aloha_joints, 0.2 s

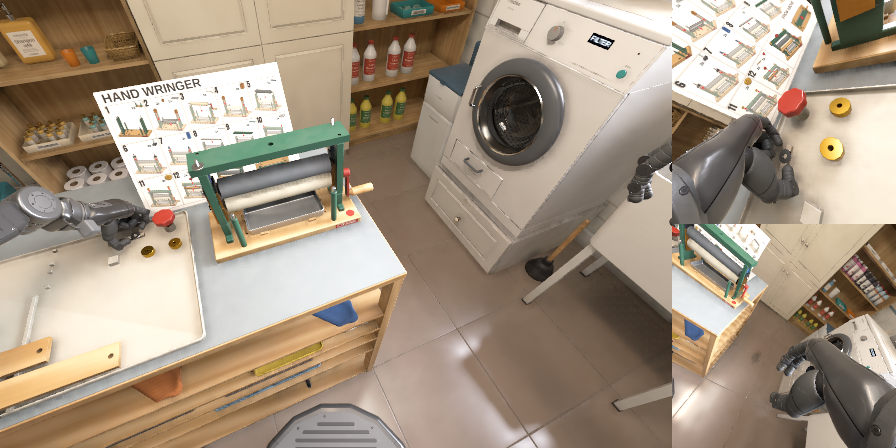R joints 101 99 -73 121 101 -77 3, 328 -405 1165, 0 0 -100, 94 35 0, 33, tips 15 23 125, 24 70 126, 6 71 126, -10 40 66, -21 39 60. L joints 64 65 -86 63 115 -35 -41, 520 490 847, 0 0 -100, -93 37 0, 19, tips 17 -23 107, 17 -71 108, 6 -44 74, -10 -40 66, -21 -39 59. Torso joints 352. Base. Head 0 50. Camera 71 0 1439, 64 0 -77, 0 -100 0
[1.110, 1.133, -1.505, 1.096, 2.008, -0.609, -0.721, 0.20, 0.017, -0.023, 0.107, 0.017, -0.071, 0.108, 0.006, -0.044, 0.074, -0.010, -0.040, 0.066, -0.021, -0.039, 0.059, 1.769, 1.734, -1.281, 2.110, 1.760, -1.352, 0.061, 0.34, 0.015, 0.023, 0.125, 0.024, 0.070, 0.126, 0.006, 0.071, 0.126, -0.010, 0.040, 0.066, -0.021, 0.039, 0.060, 0.352, 0.000, 0.000, 0.000, -0.001, 0.873]

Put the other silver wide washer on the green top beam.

[1.110, 1.133, -1.505, 1.097, 2.008, -0.608, -0.720, 0.15, 0.017, -0.027, 0.107, 0.017, -0.067, 0.108, 0.006, -0.044, 0.074, -0.010, -0.040, 0.066, -0.021, -0.039, 0.060, 1.769, 1.734, -1.281, 2.110, 1.760, -1.352, 0.061, 0.35, 0.015, 0.023, 0.125, 0.024, 0.070, 0.126, 0.006, 0.071, 0.126, -0.010, 0.040, 0.066, -0.021, 0.039, 0.059, 0.352, 0.000, 0.000, 0.000, 0.000, 0.873]
